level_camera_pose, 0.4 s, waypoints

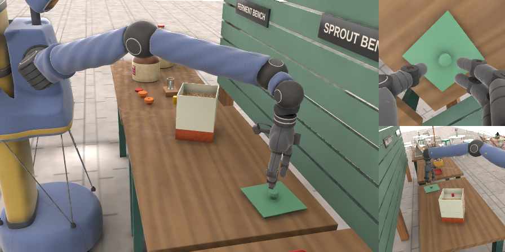R 282 608 948, 1 100 4, 43 -4 90, 47, tips 0 -36 176, 15 34 178, -15 34 178. Base. Camera 706, 2 43 90, 100 -4 0
R571652487501600504543496590047t500500500i500500500m500500500 B500500500

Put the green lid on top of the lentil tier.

R572660488501600504542496591048t500499500i500501500m500501500
